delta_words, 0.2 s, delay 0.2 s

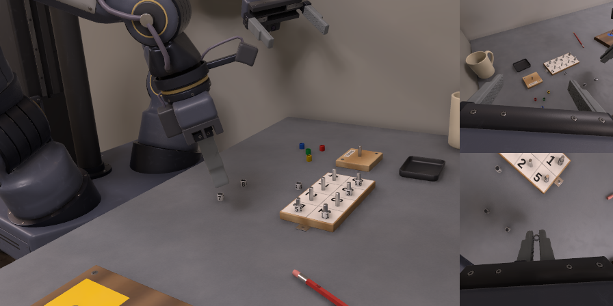R -31 248 603, 25 97 5, 18 0 -98, 9. L 118 102 920, 41 47 -78, -91 10 -41, 110. Camera 318, -2 34 94, 100 6 0

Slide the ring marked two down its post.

R right 93 down 2 away 17 ccw 8 close 3 L right 0
